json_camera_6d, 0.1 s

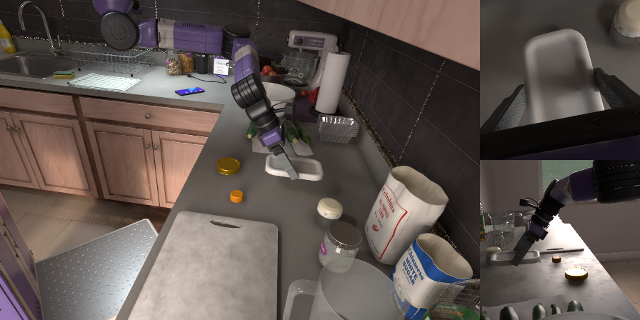R 162 15 819, 53 76 38, -14 52 -84, 97. Camera 509, 7 -85 -53
{"arm": {"position": [0.162, 0.015, 0.819], "rotation": [0.837, -0.393, -0.382, -0.140, 0.520, -0.843], "gripper": 0.097}}

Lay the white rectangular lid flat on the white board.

{"arm": {"position": [0.158, 0.018, 0.813], "rotation": [0.831, -0.392, -0.396, -0.158, 0.517, -0.841], "gripper": 0.088}}
